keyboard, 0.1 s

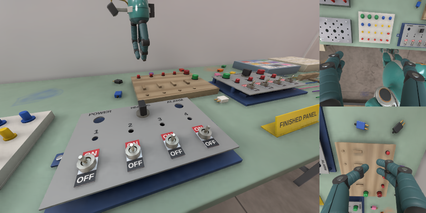R -60 63 424, 0 100 1, -39 -1 92, 17, tips 0 -18 146, 12 16 147, -12 16 147. L -360 -209 3, 0 100 1, 95 0 30, 126, tips 0 75 145, 12 -74 147, -12 -74 147. Base. Head -18 33. Camera 184, 0 54 84, 100 0 0

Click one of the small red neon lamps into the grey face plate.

B 15 4 0.0
